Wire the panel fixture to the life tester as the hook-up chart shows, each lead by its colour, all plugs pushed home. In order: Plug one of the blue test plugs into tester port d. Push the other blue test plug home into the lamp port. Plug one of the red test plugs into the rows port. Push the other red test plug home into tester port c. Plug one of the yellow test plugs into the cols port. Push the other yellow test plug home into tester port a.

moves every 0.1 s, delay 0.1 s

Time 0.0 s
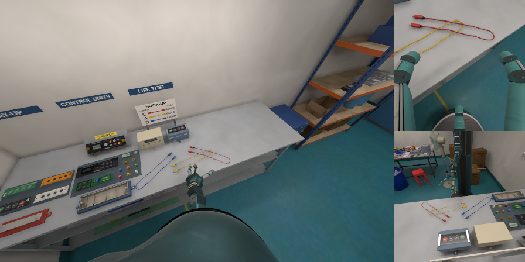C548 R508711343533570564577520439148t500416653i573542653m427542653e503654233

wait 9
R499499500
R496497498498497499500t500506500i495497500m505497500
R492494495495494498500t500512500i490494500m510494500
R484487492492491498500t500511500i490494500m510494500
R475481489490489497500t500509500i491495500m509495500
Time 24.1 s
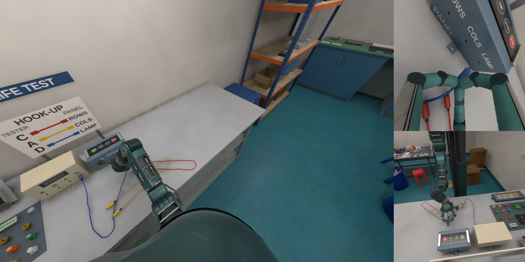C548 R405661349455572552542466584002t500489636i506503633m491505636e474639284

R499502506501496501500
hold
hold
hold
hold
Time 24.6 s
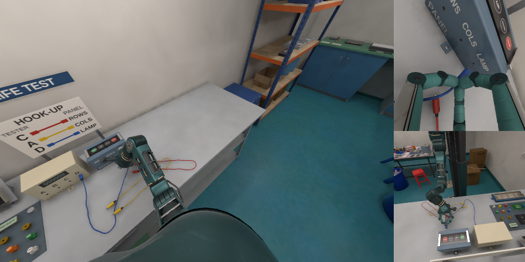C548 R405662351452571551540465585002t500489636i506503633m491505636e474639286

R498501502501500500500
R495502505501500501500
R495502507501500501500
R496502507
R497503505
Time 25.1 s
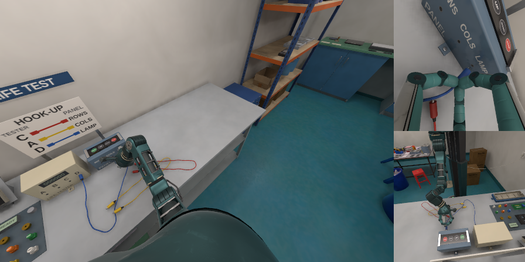C548 R403663353452570552540465585002t500489636i506503633m491505636e474638287

R498503504
R499502504
R499501504
R497501504
R495500505
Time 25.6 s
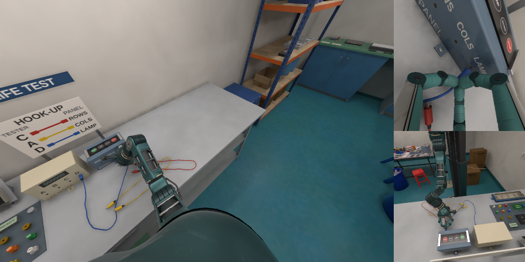C548 R402664355452570552540465585002t500489636i506503633m491505636e473637288

R494499506t500504498i498499500
R493499508i498499500m506497496
R491500509t500505497i498499499m507496495
R491500510i498499499
R492500510i499499500m507496496
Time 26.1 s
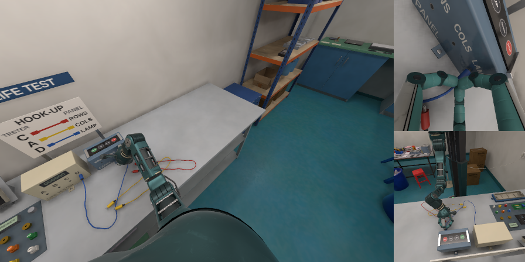C548 R400664357452571552539465585003t500489636i505503632m490506636e471635291

Rt500504498i500500501m505497497
R492499509t500504499
hold
hold
R496499505
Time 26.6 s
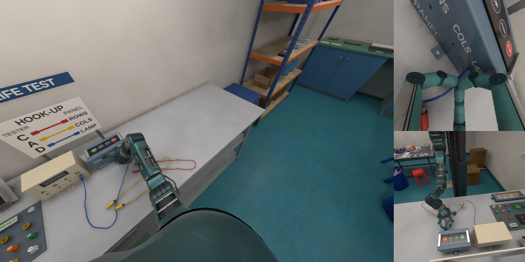C548 R400664357452571552539465585004t500488636i505503632m488507636e470635291

R499498502
R499499501
R499500502
R498500503m507496496
R496500505
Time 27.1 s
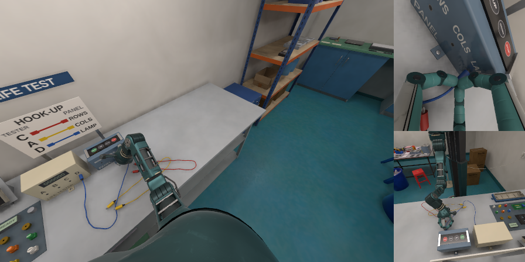C548 R400664357452571552540465585004t500488637i505503633m488507637e471635290

R494500506
R493500508
R492500509
R491499510
R491499510
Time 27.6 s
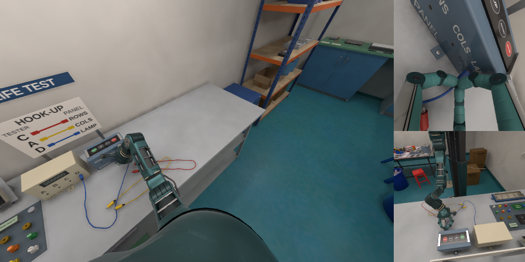C548 R399664358452571551539465585004t500488636i505503633m488507636e470634292

R491499510
hold
hold
hold
hold
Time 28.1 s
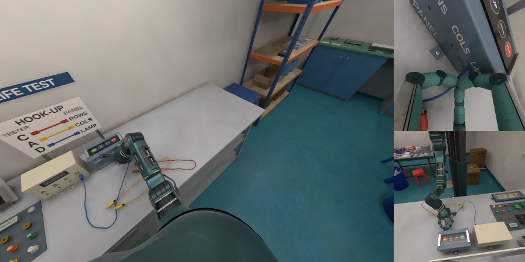C548 R399664358452571551539465585005t500487636i505503633m488507636e470634292

R496499506
R499498502
R500500502
hold
R499501504m503498499
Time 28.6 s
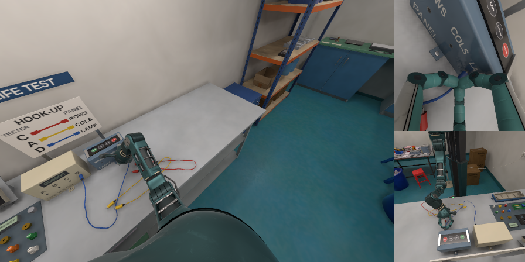C548 R400663357452570552540465585000t500490635i506503634m492504634e472635290

R497501505
R495501507
R494501508
R495503506t500503499i498499499
R495502505i497499499m504498498
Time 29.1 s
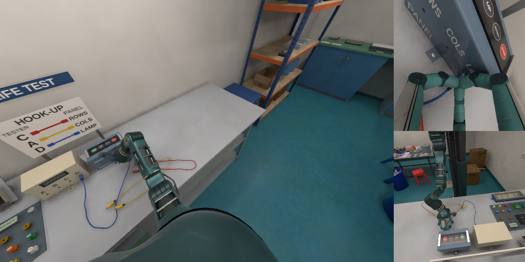C548 R399663359452570552540465585000t500491635i506503634m493504635e470633291

R495502506t500504498i497498498m505497497
hold
hold
R498499502
R501497499
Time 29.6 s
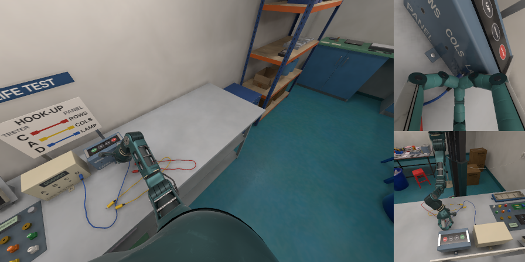C548 R398663359451570553540464584000t500491635i505503634m493504635e470634292

R504497497t500501499i500500499m502499498
R506498494t500494500i506504501m495503500
R508501492t500490502i510506502m491505502
R507505492t500491501i510506502m491505502
R504508497
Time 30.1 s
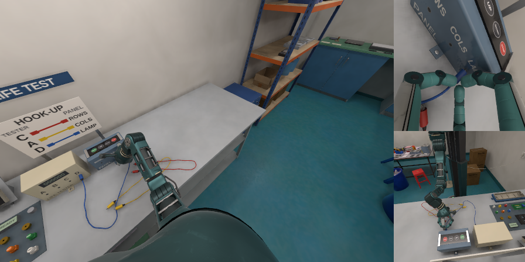C548 R402663355452570552540464585018t500482636i515509636m485509636e472636289

R500509501i503502501
R499507502t500499500
R498505501
hold
hold
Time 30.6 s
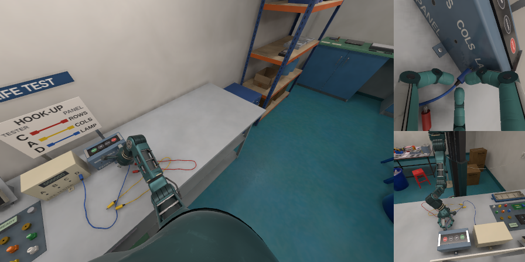C548 R401666356452570552540464585022t500481636i517510636m483510637e473636288

Rt500503500m503499500
R500501501t500505500m504497500
Rt500505500
Rt500504500m505497500
Rt500504500m505497500
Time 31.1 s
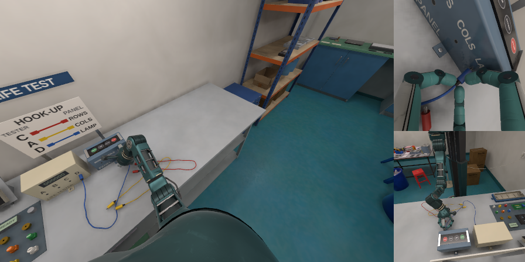C548 R401666356452570552540464585014t500486636i517510636m488507637e473636289

Rt500504500m505497500
Rt500504500m505497499
Rt500500499i499500500m501499499
Rt500502498i496497498m504498497
Rt500505496i493496496m507496494
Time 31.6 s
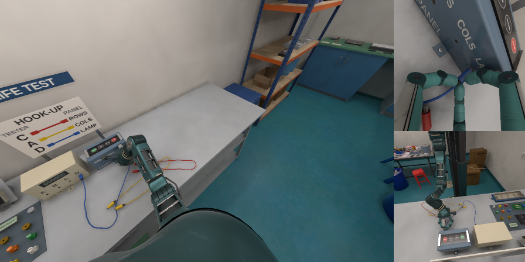C548 R401666356452570552540464585011t500488636i516509636m491505637e473636289

Rt500504498i495497497m505497496
Rm506497496
hold
Rt500504497i497498499
Rt500505497i496498499m507496495
Rm508496494
Rt500504498i498499500m505497496
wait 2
R499498500
R499496500
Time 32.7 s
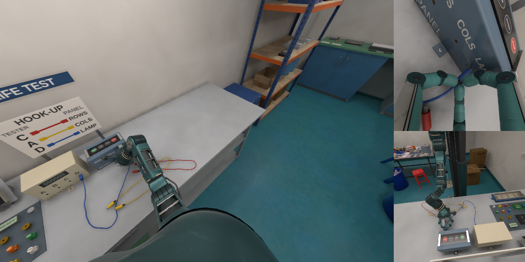C548 R402665356452570552540465585008t500488637i513507634m491505637e473636288

R499495500
R499494500
Rt500504497i498499499m506496495
hold
Rt500505497i498499499m508496495
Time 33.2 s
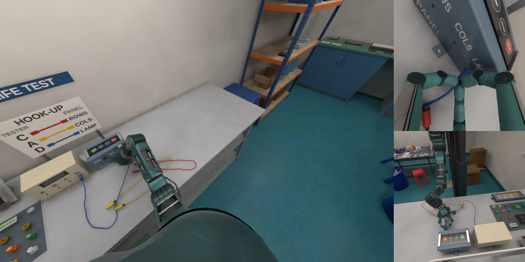C548 R402664356452571552540465585006t500489637i510506633m491505637e472636289

Rt500506496i497498499m508495494
R498499501t500505497i498499500m508495495
R497499502t500504497i500500501m506497496
R496499503
R495499505
R493500506
R493500507
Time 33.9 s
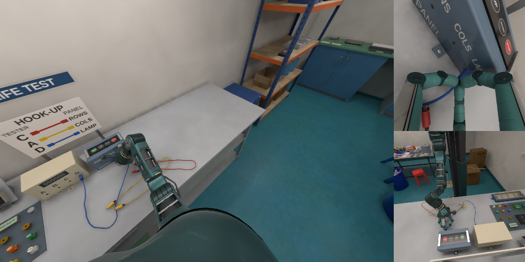C548 R400664356452571552540465585006t500489636i510506634m490506636e471635290

R492499508
R492499509
R491499509
hold
hold
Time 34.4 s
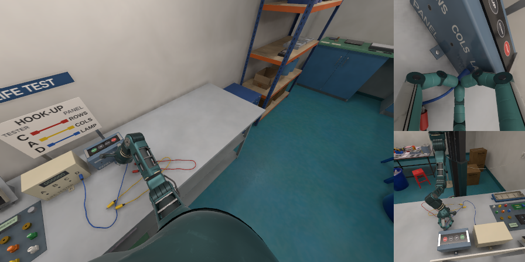C548 R399664358452571552540465585007t500488635i510506634m490506636e470634291

hold
R497500503
R499500500t500504499
R500500499
R501500499
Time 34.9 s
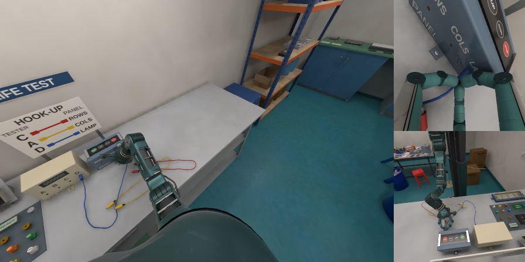C548 R400663357452570552540464584006t500489636i510506634m491505637e472635289

R501501499t500501499i502501501m503498498
R501501498t500496499i504502501m497502499
R501500498500500500500t500492500i506503502m493504500
R502500498t500492501m492505500
R501499499t500495501
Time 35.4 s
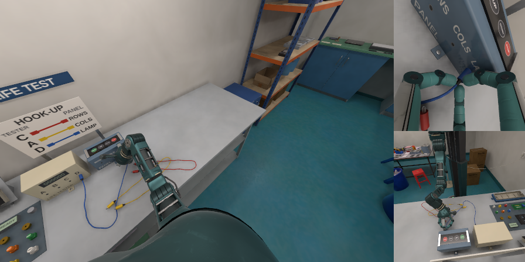C548 R401664356452570552540464585019t500481637i516509636m485509636e472636289

hold
hold
hold
R503495497
R506489494
R509482491
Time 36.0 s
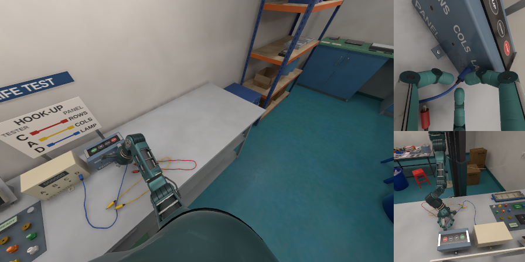C548 R402662355452570552540464584022t500480637i516509636m483510636e473637288

R510478490499501500500
R509483493495502502500
R507492497490504503500
R507497500487506504500
R508498501485507505500
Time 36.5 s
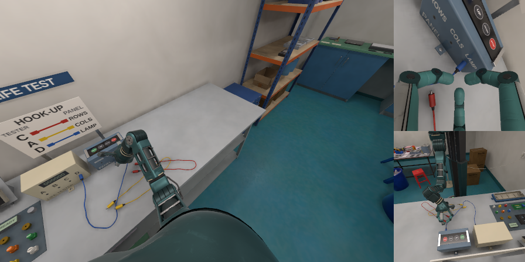C548 R406654352452573548545474586022t500480637i516509636m483510636e474636290

R511500502484508505500
R512500502484508505500
R512501502485508504500
R512503501485509504500
R511504500485510503500
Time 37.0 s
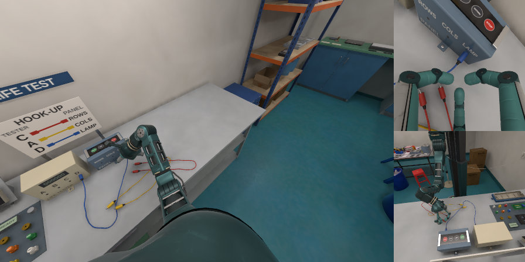C548 R412655352451581532560505580022t500480637i516509636m483510636e479635293

R511505500485510502500
R511505499485509502500
R511506498485510501500
R511506497486510500500
R511506497486511500500
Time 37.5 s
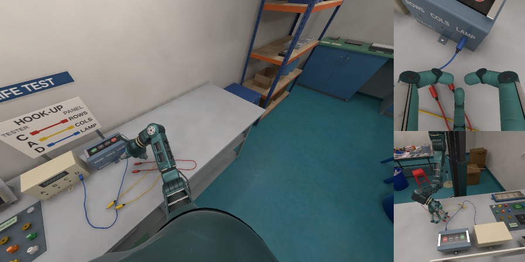C548 R418658350453587517573527563022t500480637i516509636m483510636e482636294

R511506496486511500500
R511507495486511500500
R511507495486511499500
R510508495486511499500
R510508494486512500500
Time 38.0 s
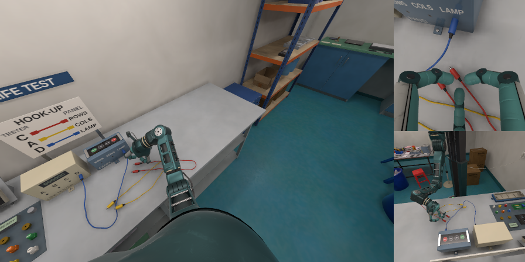C548 R424662348455589503583540538022t500480637i516509636m483510636e486638293

R509508494487512500500
R506507496489510500500
R503505498491508500500
R501503499494506500500
R500501500496504500500
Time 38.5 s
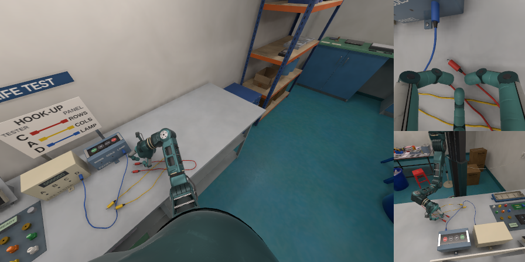C548 R427665345455589494588545516022t500480637i516509636m483510636e488640291

hold
R501500500
hold
hold
R495504500500500502500
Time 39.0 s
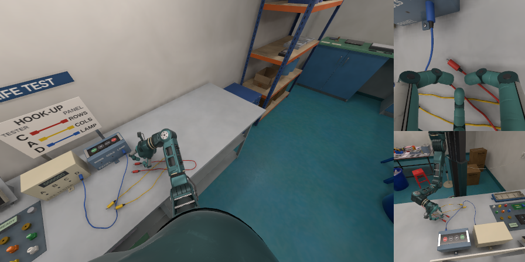C548 R427665345455589493588546513022t500480637i516509636m483510636e488640291

R490508500499500505500
R488510499499500507500
R490510499499500507500
R492511500499500506500
R494511500499500505500
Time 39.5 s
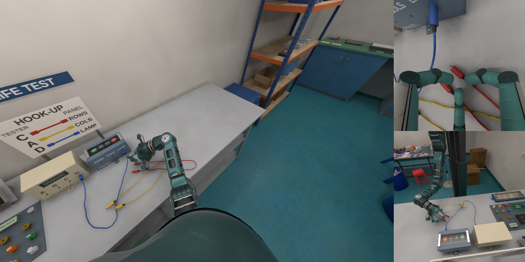C548 R421671345445583492582556512022t500480637i516509636m483510636e488640290

R496509500500500503500
R498506500t500504500i498499500m502499500
R499504500t500506500i496498500m504498500
hold
R500502500t500505500i496498500m504498500
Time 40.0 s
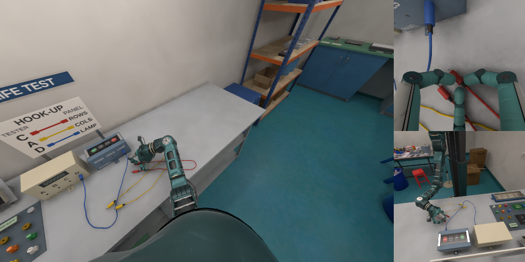C548 R420673345444582492581557512014t500485637i513508636m485508636e488641290

Rt500504500i496498500m504498500
Rt500499500i500500501m504498500
Rm504498500
R500502499t500501499i498499498m501499499
Rt500504498i495497496m503498497
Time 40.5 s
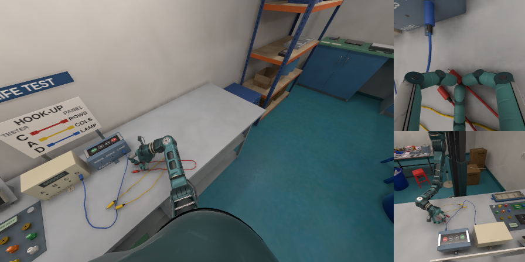C548 R420673345443582492581557513010t500486636i512507637m490506636e488641290

hold
hold
R500500499
R500497499i495497497m504498498
R500493500t500501500i494497496m504498497
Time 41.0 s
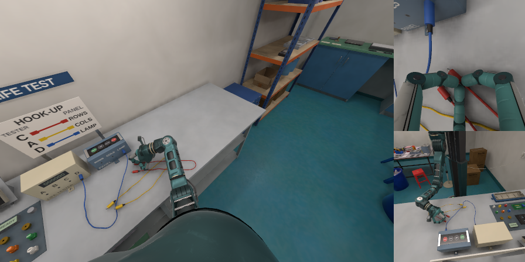C548 R420672345444582492581557512007t500490634i511507636m490506635e488641290

R500489500500500501500t500502500i493496496m505497497
R499488500502504505500m506497496
R497489499504507509500t500503499
R495488496505510512500t500502499i494496496
R492487496505511514500t500502499
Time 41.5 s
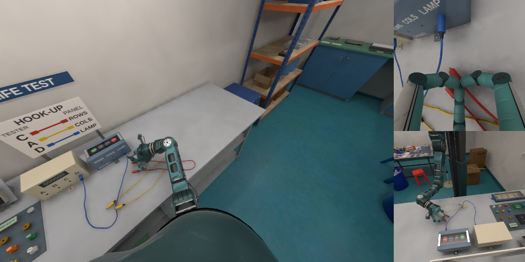C548 R418666345433574503574567507003t500493633i509505635m491505635e490644284

R489487494505512515500m506496496
R487488494506512515500
R485489492506513514500t500501500
R483489491506513514500i493496496
R482490490506514513500
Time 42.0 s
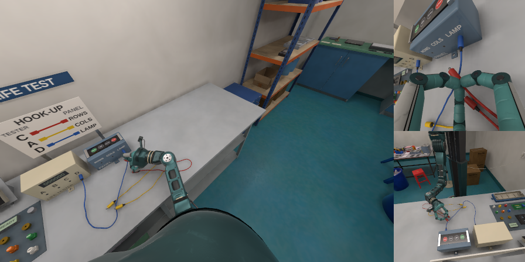C548 R411659342420555525557582501002t500493633i509505636m491505636e493651268

R480490489505514512500
R479491489504515511500m507496495
R478492489504516510500t500502500
R477495489502516506500i493496495
R477498489500516502500
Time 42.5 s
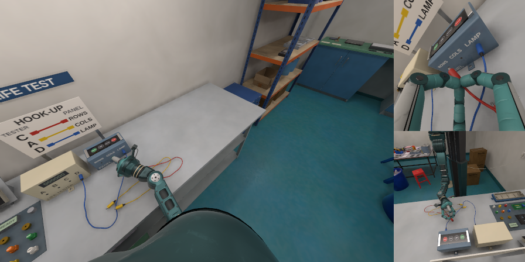C548 R400655337423538550541591494002t500493634i509505636m491505636e493654256

R478502489499516498500
R479505490497515494500
R480506491495514492500
R481507492494514490500
R484509494492513488500
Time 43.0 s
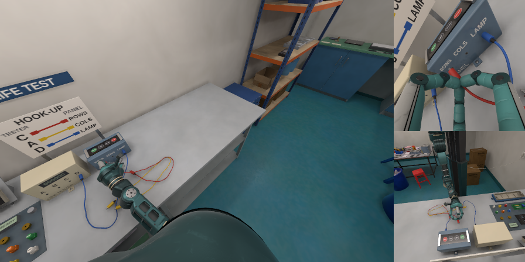C548 R388658332446551566548584474002t500493634i509505636m491505636e486652255

R486509496491510487500
R490509500491507488500
R494507503492504490500
R496504502494502493500
R497501501496501495500
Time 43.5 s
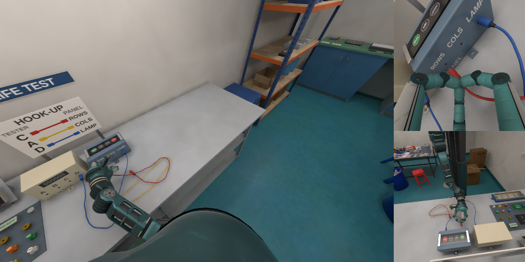C548 R384662332463569562558570458002t500493634i509505636m491505636e474649259

R499500500498500498500
R500500500
hold
hold
R498500503501500501500
R496501505502499502500
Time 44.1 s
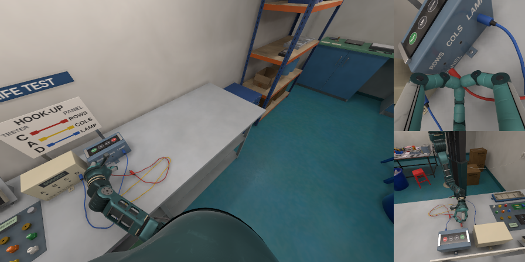C548 R384662332463569562559569458002t500493634i509505636m491505636e473648260

R495502506502499502500
R494503505502499502500
R495503504
R496503502
R497502502
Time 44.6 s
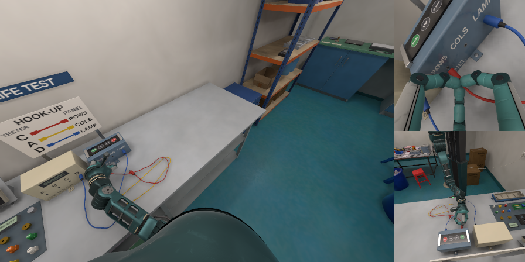C548 R381664335461567563558572461002t500493634i509505636m491505636e472647261

R497502502
R496501503
R495499505
R494499506
R494499507
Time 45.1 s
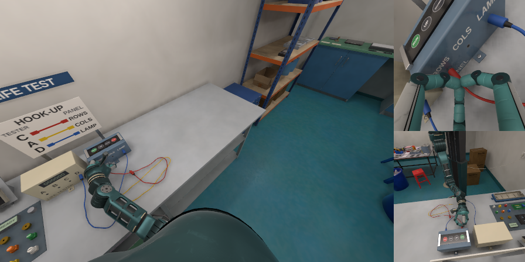C548 R379664337461567563558572461002t500494633i509505636m491505636e470646263

R493500509
R492500509
hold
hold
R497500504
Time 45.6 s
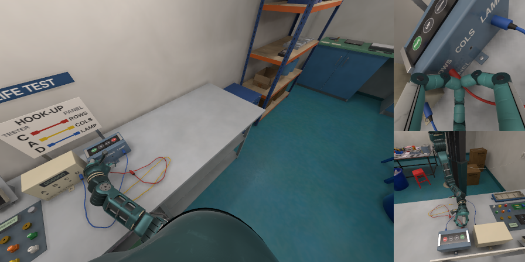C548 R378664338461567563558571460002t500495632i510506636m490506636e468646264

R499500501t500499502i494496497m506496497
R501500500m505497497
R501500499t500499502i495497497m505497497
R502500499t500496502i498499498m502499498
Rt500491502i503502499m497502499
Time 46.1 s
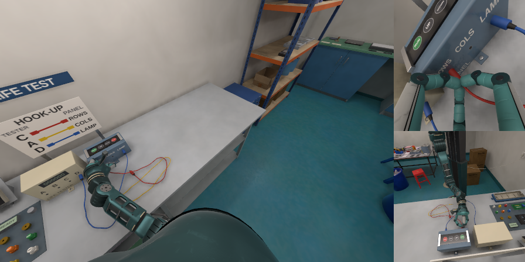C548 R379663337460567563558572461003t500492634i509505637m490506637e470646262

R502500499t500488503i507504500m493504500
R502500498t500489502i508505500m493504500
Ri506503501
Rt500498500
hold
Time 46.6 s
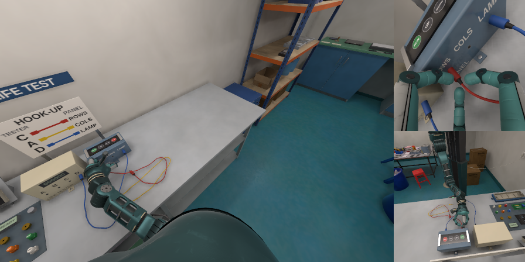C548 R380663336460567563558572461022t500480636i517510637m483510636e471647262

hold
R503495497
R505490493
R507482489
R508477488
R508483491503501503500
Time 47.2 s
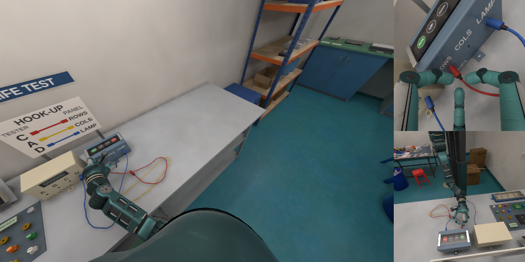C548 R382658333460567563558572461022t500481636i517510637m483510636e472648260

R507494495505501507500
R507500497507500509500
R509502498507499510500
R513502498506496510500
R516503500505493510500
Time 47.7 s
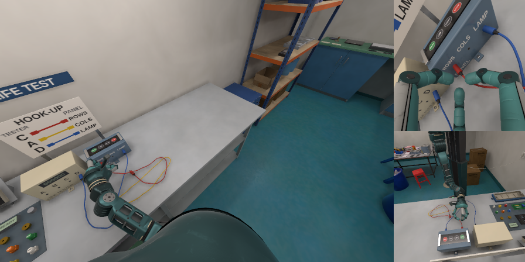C548 R386655331452554569547582469022t500481636i517510637m483510636e482651256

R520504502503490509500
R522504504502487508500
R524503505501486506500
R524503505500485505500
R525502504498486503500
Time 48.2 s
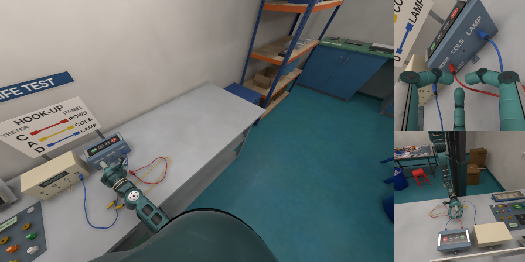C548 R397657332431543558541589481022t500481636i517510637m483510636e495654252

R525502502497488500500
R522503500496490497500
R519502499495493495500
R516502498494495492500
R516502497493496491500
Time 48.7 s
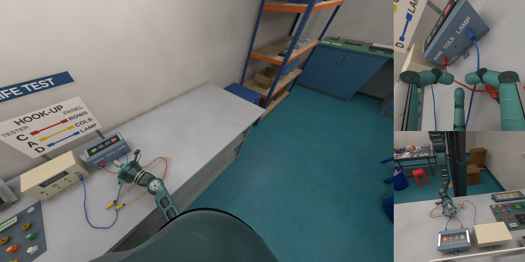C548 R409658331424551541549586483022t500481636i517510637m483510636e498655251

R516502496493497489500
R516503495492498487500
R515505495491500486500
R514508495491501485500
R512509495491501484500
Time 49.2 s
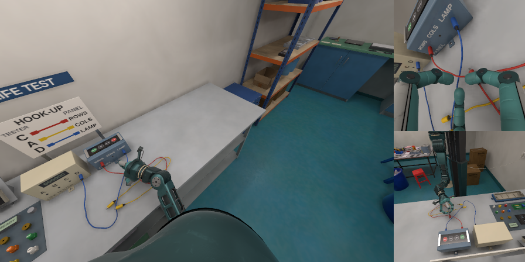C548 R418661328438572530567569472022t500481636i517510637m483510636e498654253

R509508496491501484500
R505506498492502486500
R502504499493502489500
R501502500496501492500
R500501500498500494500
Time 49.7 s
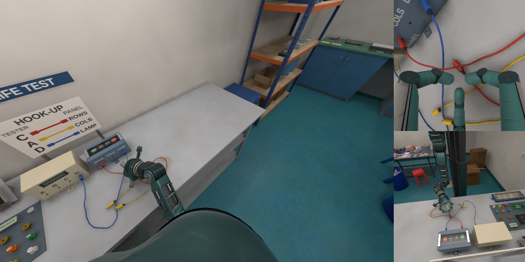C548 R421665327457588520579548463022t500481636i517510637m483510636e493653260

R499501500499500497500
hold
hold
hold
R496503502501501503500
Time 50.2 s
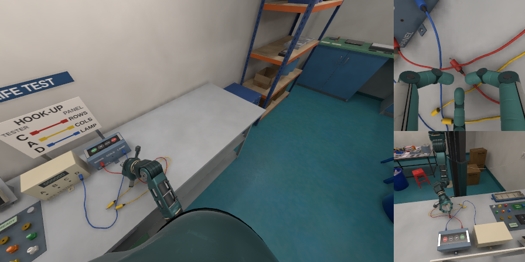C548 R421665327459589520580546462022t500481636i517510637m483510636e492653261

R493508504502501505500
R492510504503501506500
R493510504503501506500
R494511504503501506500
R496511503502501505500
